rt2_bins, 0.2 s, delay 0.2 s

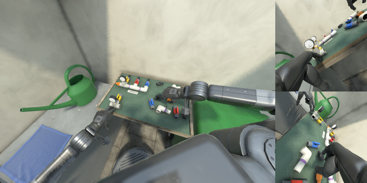R 319 -326 102, 18 -19 -96, 75 66 1, 20, tips 15 22 124, 15 71 125, 6 43 74, -10 40 66, -21 39 59. L 376 51 18, 35 -25 -90, -74 52 -43, 96, tips 15 12 123, 23 -106 124, 6 -106 125, -10 -40 66, -22 -39 60. Base. Head -20 49. Camera 63 -29 599, 61 -23 -76, -35 -94 0

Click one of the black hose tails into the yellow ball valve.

0 111 99 127 122 123 124 201 128 128 128 128 128 128 128 128 128 128 128 128 128 128 128 128 128 128 128 128 128 0 128 128 128 128 128 128 128 128 128 128 128 128 128 128 128 128 128 128 128 128
